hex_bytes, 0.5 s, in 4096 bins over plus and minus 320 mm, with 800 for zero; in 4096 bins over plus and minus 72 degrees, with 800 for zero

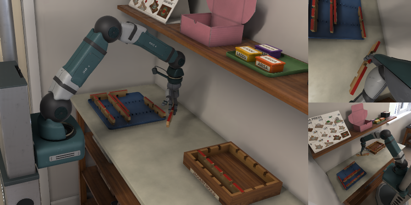R 94 754 1522, -21 80 -56, 29 60 75, 96, tips 15 -36 106, 24 129 108, 2 131 108. Base. Camera 908, 2 42 91, 100 -5 0

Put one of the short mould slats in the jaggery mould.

58569491E8039619D10008008008007ED8007F880E7FA800800800800
